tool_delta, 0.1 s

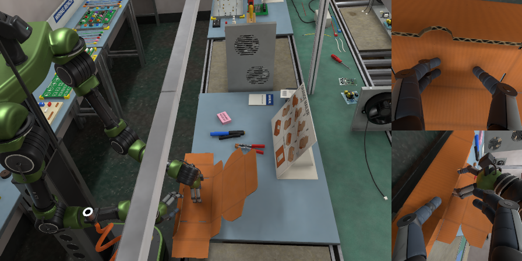R -218 1245 854, 59 45 67, 27 -89 37, 60, tips 0 -39 146, 12 38 147, -12 38 147. L -132 1321 954, 7 100 -2, 9 2 100, 60, tips 0 40 146, 12 -38 147, -12 -38 146. Base. Camera 1342, -8 69 72, 99 11 0

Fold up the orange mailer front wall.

R537489473486497499505t500495500i500500500m500499500 L503501510501500500499t500499500i500500500m500500500 B500500500
